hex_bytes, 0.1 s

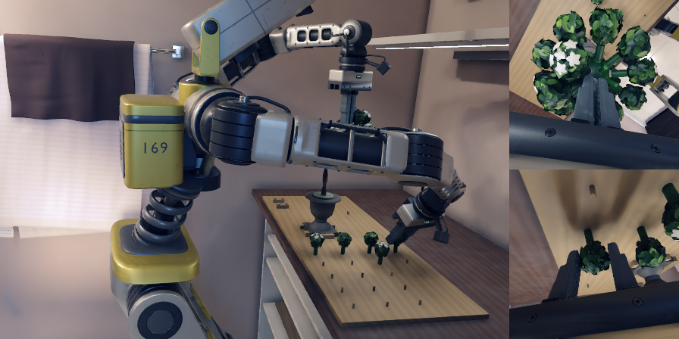R 389 421 1032, -26 82 51, -89 -1 -45, 34. L 241 133 1100, 0 100 0, -81 0 -59, 4. Base. Camera 1255, 1 25 97, 100 -6 0

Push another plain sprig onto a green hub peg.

7D27FE7C0800800800B53800800800800800800FFF800800800
